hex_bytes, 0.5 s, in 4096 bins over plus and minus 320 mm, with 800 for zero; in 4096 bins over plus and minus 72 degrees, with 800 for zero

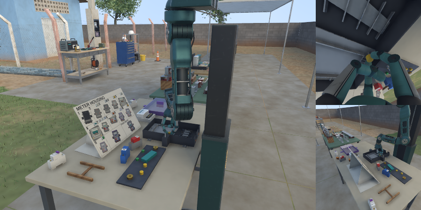R 70 595 1162, -10 96 -28, -33 -29 -90, 25, tips 0 29 106, 13 8 150, -15 9 151. Base. Camera 646, 0 34 94, 100 0 0

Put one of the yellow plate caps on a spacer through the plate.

8047F2848800800800EED800800800800800800800800800800800800
